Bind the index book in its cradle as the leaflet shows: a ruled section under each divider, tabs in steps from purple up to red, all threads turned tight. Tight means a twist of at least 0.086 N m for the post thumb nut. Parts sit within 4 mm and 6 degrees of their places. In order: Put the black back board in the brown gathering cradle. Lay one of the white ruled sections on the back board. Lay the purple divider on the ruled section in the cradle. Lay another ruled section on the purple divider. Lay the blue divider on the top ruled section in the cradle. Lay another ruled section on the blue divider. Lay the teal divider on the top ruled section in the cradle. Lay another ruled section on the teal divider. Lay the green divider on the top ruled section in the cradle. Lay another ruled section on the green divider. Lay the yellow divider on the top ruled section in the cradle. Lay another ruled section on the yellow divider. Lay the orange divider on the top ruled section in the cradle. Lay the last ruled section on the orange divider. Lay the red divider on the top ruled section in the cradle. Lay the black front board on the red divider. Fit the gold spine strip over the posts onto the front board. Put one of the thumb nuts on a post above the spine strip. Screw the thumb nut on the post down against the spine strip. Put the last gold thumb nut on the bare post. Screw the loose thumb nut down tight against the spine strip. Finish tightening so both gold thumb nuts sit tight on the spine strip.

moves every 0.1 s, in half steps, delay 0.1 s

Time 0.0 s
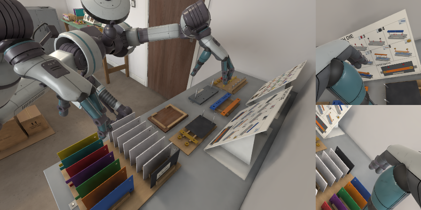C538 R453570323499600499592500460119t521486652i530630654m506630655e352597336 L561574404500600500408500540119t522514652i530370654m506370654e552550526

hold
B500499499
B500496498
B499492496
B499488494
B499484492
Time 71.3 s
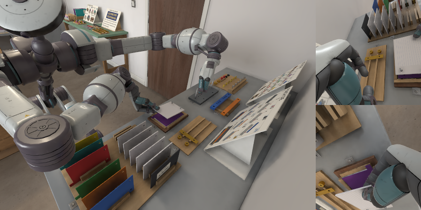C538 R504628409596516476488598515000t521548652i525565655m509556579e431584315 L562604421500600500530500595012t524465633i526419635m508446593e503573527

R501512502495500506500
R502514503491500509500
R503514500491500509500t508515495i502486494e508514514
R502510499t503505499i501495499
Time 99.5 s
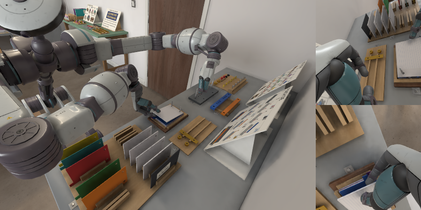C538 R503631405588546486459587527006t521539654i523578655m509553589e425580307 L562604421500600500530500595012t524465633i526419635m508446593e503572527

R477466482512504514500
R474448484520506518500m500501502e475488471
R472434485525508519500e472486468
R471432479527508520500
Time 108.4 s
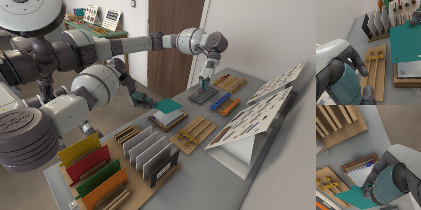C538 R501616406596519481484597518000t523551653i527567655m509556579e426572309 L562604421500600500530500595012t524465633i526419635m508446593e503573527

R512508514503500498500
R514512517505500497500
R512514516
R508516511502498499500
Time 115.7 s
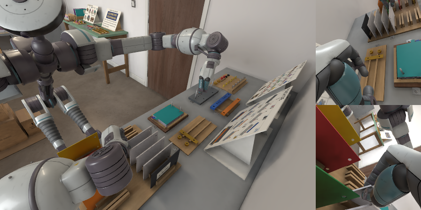C538 R475620343533582546446476581000t521547654i524568656m508554593e373611276 L562604421500600500530500595012t524465633i526419635m508446593e503573527

Rt503519492i504480491m500499496
Rt503521492i504480491
Rt503521492i504479491m500500496
Rt502520493m500500496
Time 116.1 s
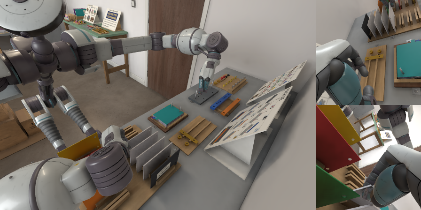C538 R475620343532582546446476581000t522548652i528566655m508553589e373611276 L562604421500600500530500595012t524465633i526419635m508446593e503573527

Rm500500496
Rt504520493m500500496
R500498500
R500490500m501500496
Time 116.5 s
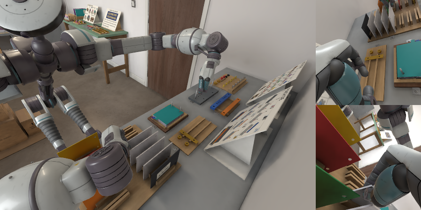C538 R475620343532583546446476581000t520548653i525566655m508554585e373611276 L562604421500600500530500595012t524465633i526419635m508446593e503573527

R500478500
R500460500m500501497
R500442500
R500424500
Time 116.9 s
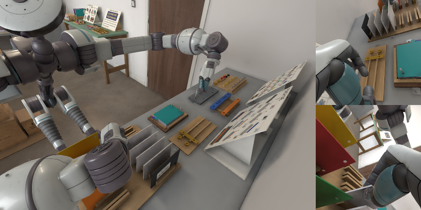C538 R475616343533583546446476581000t521548653i525566655m509554581e374608276 L562604421500600500530500595012t524465633i526419635m508446593e503573527

R501414502m500501499
R503416508496500498500
R504428517493498493500
R508454529486498488500
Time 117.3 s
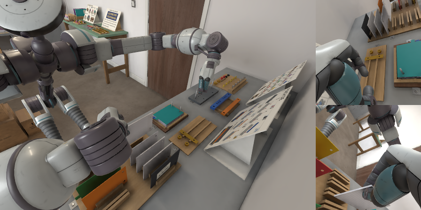C538 R476596344533583544446478581000t521548653i525566655m509556579e379597275 L562604421500600500530500595012t524465633i526419635m508446593e503573527

R512478541481498484500
R513494550476496480500
R514502551474496477500
R515506553474496477500t505520493
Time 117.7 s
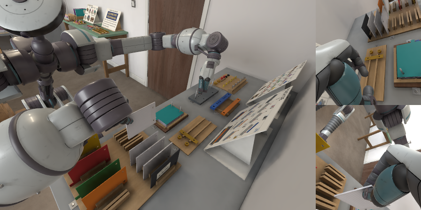C538 R479592353543584532442498582000t521548653i525566655m509556579e384591276 L562604421500600500530500595012t524465633i526419635m508446593e503573527

R514506554474496477500
R515506556473498475500
R515506553471498476500
R514508554472496478500
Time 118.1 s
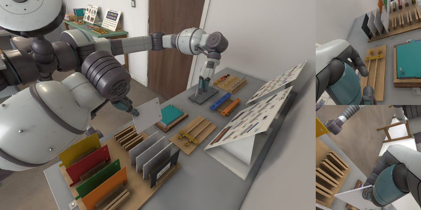C538 R483593364558580516443526578000t521548653i525566655m509556579e390585279 L562604421500600500530500595012t524465633i526419635m508446593e503573527

R515508553474496477500
R515508553474496477500
R515506553474496477500e534460520
R514508554474496477500
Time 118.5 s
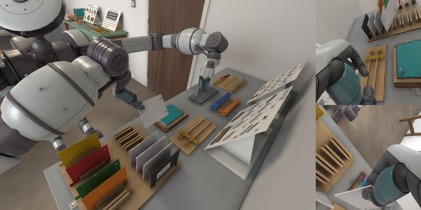C538 R487595375570571502447550568000t521548653i525566655m509556579e398578283 L562604421500600500530500595012t524465633i526419635m508446593e503572527

R514510554471496476500
R515516553472496478500
R517520549472496478500
R518530546474496477500
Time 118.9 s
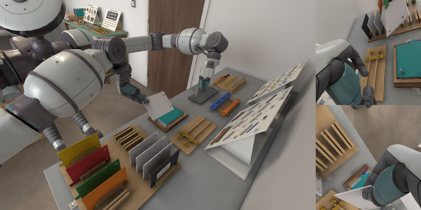C538 R491597386581558491456572554000t521548653i525566655m509556579e407570290 L562604421500600500530500595012t524465633i526419635m508446593e503572527

R516538547474496477500
R515542546471498476500t506520492i504480492
R517544544471498476500
R517544544474496477500e547488550
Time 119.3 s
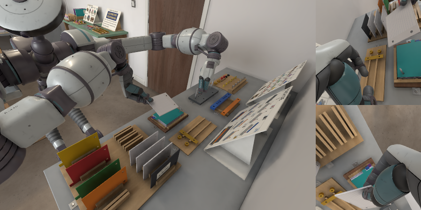C538 R495603395589542483467586538000t522548653i528566655m509556579e415568297 L562604421500600500530500595012t524465633i526419635m508446593e503572527

R517544542476496480500i494480491
R518540536480498485500t504515495i492485493
R516536530485498489500
R511528519493498493500t509513496i499482492
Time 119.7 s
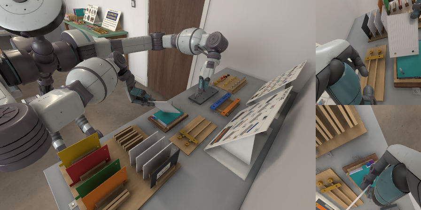C538 R500612405595523479481596520000t512555650i528562654m509556579e426568309 L562604421500600500530500595012t524465633i526419635m508446593e503573527

R507518510
R504508502500500500500
R501504502
R501502502498500501500
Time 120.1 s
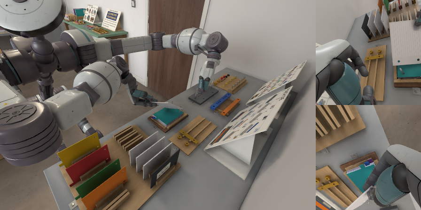C538 R501615407596521479483597518000t510553650i525562654m509556579e428569311 L562604421500600500530500595012t524465633i526419635m508446593e503573527

hold
R499502498
R498504494
R497510490
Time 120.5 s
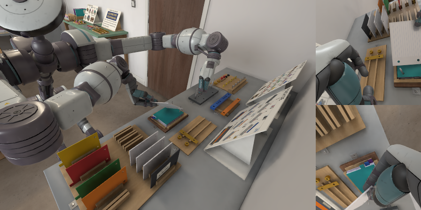C538 R501615407596521479483597517000t510553650i525562654m509556579e428569311 L562604421500600500530500595012t524465633i526419635m508446593e503573527

R495516486498500501500
R496522483e491504487
R496524483498500501500
R496526483
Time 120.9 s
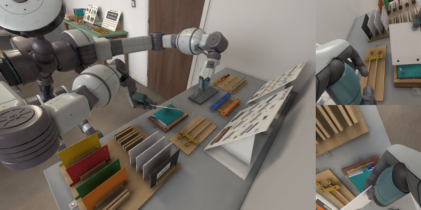C538 R500619404596521479483597517000t511553650i526563654m509556579e426571308 L562604421500600500530500595012t524465633i526419635m508446593e503573527

R495526486498500504500
R495524489
R497522492
R498522494498500501500
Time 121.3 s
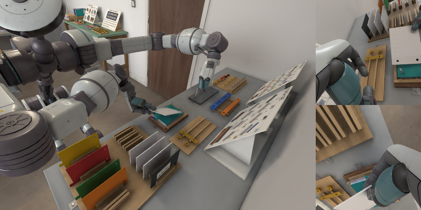C538 R499625401595522479481597516000t511552651i526563655m509556579e424574306 L562604421500600500530500595012t524465633i526419635m508446593e503573527

R497520495
R498518497e500500500
R499514498498500501500e502498503
R499508498
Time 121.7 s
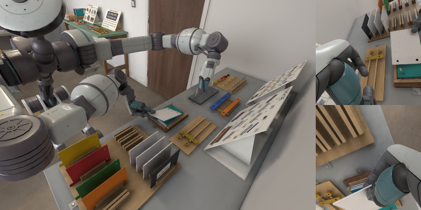C538 R499629400595522479481597516000t512551651i526564655m509556579e424575306 L562604421500600500530500595012t524465633i526419635m508446593e503573527

hold
R500496500
R501490502
R501486502t511518494
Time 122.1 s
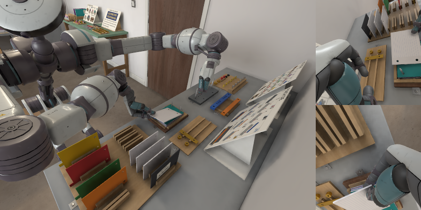C538 R498629400595522479481597516000t512551651i526564655m509556579e424575306 L562604421500600500530500595012t524465633i526419635m508446593e503573527

R501482504
R500478507
R501474509
R503474510502500499500
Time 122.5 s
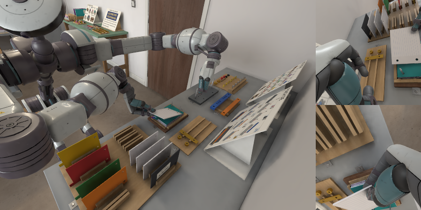C538 R498625401595522479481597516000t512551651i526564655m509556579e424574306 L562604421500600500530500595012t524465633i526419635m508446593e503573527

R503472510e505482507
R503472510500500497500e506480508
R503474510e506486508
R501480512502500499500e505490507
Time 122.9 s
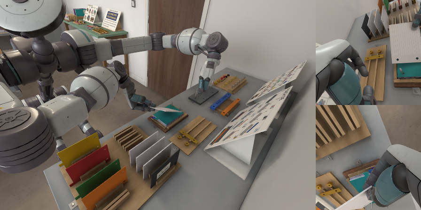C538 R499619403595521479482597516000t511552651i526562654m509556579e425570308 L562604421500600500530500595012t524465633i526419635m508446593e503573527

R501484509
R502490506
hold
R501498502
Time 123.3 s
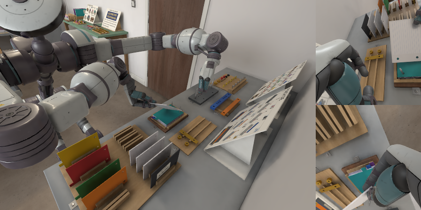C538 R499616405596521479482597517000t511552650i526561654m509556579e426568309 L562604421500600500530500595012t524465633i526419635m508446593e503573527

hold
hold
Rt511515495i502485493
Rt511513497i502488495
Rt511511497i502490496
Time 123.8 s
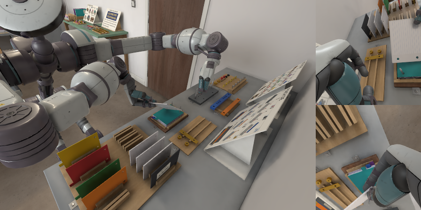C538 R499615405596521479482597517000t510552650i526561654m509556579e426568309 L562604421500600500530500595012t524465633i526419635m508446593e503573527

Rt511510498i502491497
Rt511509498i501491497
Rt511508499i501492497
hold
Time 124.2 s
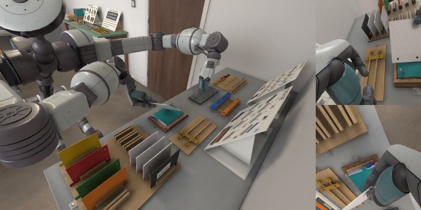C538 R499615405596521479482597517000t511552651i526562654m509556579e426568309 L562604421500600500530500595012t524465633i526419635m508446593e503573527

Rt510508498
R500502500i500493497
R499506496t510507498
R496510491
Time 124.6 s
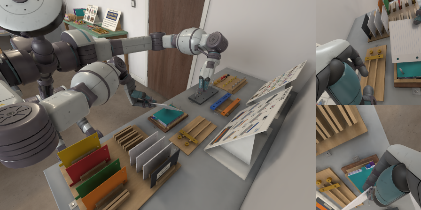C538 R499616405596521479482597517000t511552651i526562654m509556579e426568309 L562604421500600500530500595012t524465633i526419635m508446593e503573527

R495516486i501494498
R495520482498500501500
R495524482
R496526483498500501500
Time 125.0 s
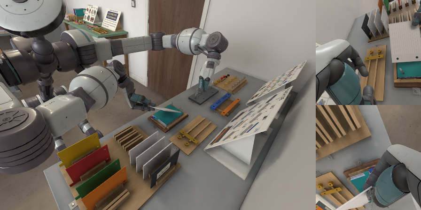C538 R498620401595521479482597517000t511551651i526563654m509556579e424571306 L562604421500600500530500595012t524465633i526419635m508446593e503573527

R495526486e494508495
R497524490498502501500
R497522492
R497520492498500501500
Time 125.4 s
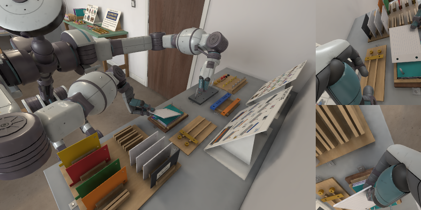C538 R497625399595522478482597516000t512550651i525564655m509556579e423574305 L562604421500600500530500595012t524465633i526419635m508446593e503573527

R498518494
R498518497500500503500
R498514497
R499510498t507509498i501491497
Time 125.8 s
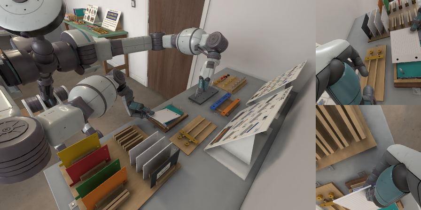C538 R497629398595523479480597515000t513550651i525565655m509556579e422576304 L562604421500600500530500595012t524465633i526419635m508446593e503573527

hold
hold
hold
Rt503505499i501495498
Rt500501500i500501500
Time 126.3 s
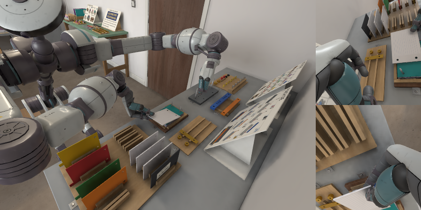C538 R497630398595523479480597515000t513549652i525565655m509556579e422576304 L562604421500600500530500595012t524465633i526419635m508446593e503573527

Rt500499500
hold
Rt501499500i500500499
Rt501499500i500501500
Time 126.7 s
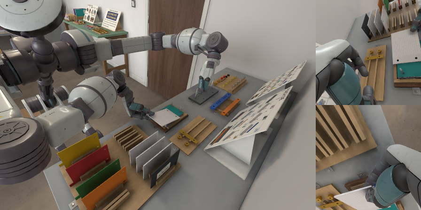C538 R497630398595523479480597515000t512547652i525567655m509556579e422576304 L562604421500600500530500595012t524465633i526419635m508446593e503573527

Rt501495500i499505500m500500501
Rt505492501i499509500m500499506
Rt506494501i499507499m500500507
Rt506498501i500504500m500497506
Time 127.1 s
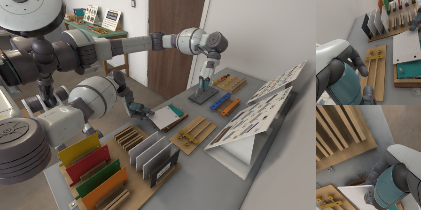C538 R497630398595523479480597515003t517541653i524575655m509555584e422576304 L562604421500600500530500595012t524465633i526419635m508446593e503573527

Rt504501501m500498505
Ri500499500m500500506
Rt502503500i500497500m500501506
Rt501506500i500494500
